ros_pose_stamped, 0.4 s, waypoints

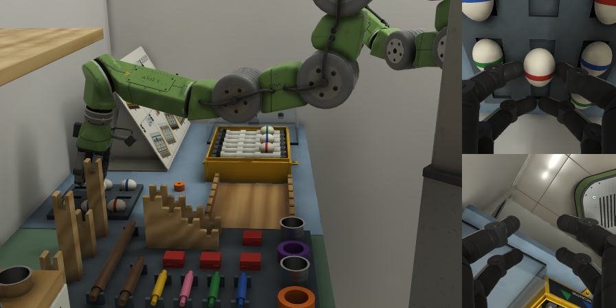R 450 -331 988, 0 0 -100, -97 24 0, 34, tips 18 -25 147, 18 25 147, -18 25 147, -18 -25 146. L 567 457 891, 17 15 -97, -68 73 -1, 25, tips 19 20 146, 18 -21 146, -18 -9 142, -18 7 142. Base. Camera -457 1001 1363, 67 -65 -34, -70 -71 -2
right_pose: {position: {x: 0.4503, y: -0.3309, z: 0.9881}, orientation: {x: 0.617, y: -0.787, z: 0.001, w: 0.002}}
right_gripper: {position: 0.0341}
right_thumb: {thumb_x: 0.0184, thumb_y: -0.0252, thumb_z: 0.1470}
right_index: {index_x: 0.0184, index_y: 0.0250, index_z: 0.1469}
right_middle: {middle_x: -0.0184, middle_y: 0.0248, middle_z: 0.1465}
right_ring: {ring_x: -0.0184, ring_y: -0.0250, ring_z: 0.1464}
left_pose: {position: {x: 0.5671, y: 0.4567, z: 0.8911}, orientation: {x: -0.362, y: 0.925, z: 0.038, w: 0.107}}
left_gripper: {position: 0.0247}
left_thumb: {thumb_x: 0.0185, thumb_y: 0.0201, thumb_z: 0.1464}
left_index: {index_x: 0.0184, index_y: -0.0206, index_z: 0.1462}
left_middle: {middle_x: -0.0184, middle_y: -0.0094, middle_z: 0.1425}
left_ring: {ring_x: -0.0184, ring_y: 0.0072, ring_z: 0.1422}
base: {forward: 0.0000, left: 0.0000, turn_left: 0.000}

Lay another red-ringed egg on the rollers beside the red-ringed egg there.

right_pose: {position: {x: 0.4502, y: -0.3312, z: 0.9881}, orientation: {x: 0.617, y: -0.787, z: 0.000, w: 0.002}}
right_gripper: {position: 0.0342}
right_thumb: {thumb_x: 0.0184, thumb_y: -0.0253, thumb_z: 0.1470}
right_index: {index_x: 0.0184, index_y: 0.0251, index_z: 0.1469}
right_middle: {middle_x: -0.0184, middle_y: 0.0254, middle_z: 0.1465}
right_ring: {ring_x: -0.0184, ring_y: -0.0251, ring_z: 0.1464}
left_pose: {position: {x: 0.5429, y: 0.3864, z: 0.9367}, orientation: {x: -0.362, y: 0.925, z: 0.038, w: 0.105}}
left_gripper: {position: 0.0097}
left_thumb: {thumb_x: 0.0185, thumb_y: 0.0116, thumb_z: 0.1440}
left_index: {index_x: 0.0184, index_y: -0.0091, index_z: 0.1432}
left_middle: {middle_x: -0.0184, middle_y: -0.0117, middle_z: 0.1438}
left_ring: {ring_x: -0.0184, ring_y: 0.0098, ring_z: 0.1434}
base: {forward: 0.0000, left: 0.0001, turn_left: 0.000}
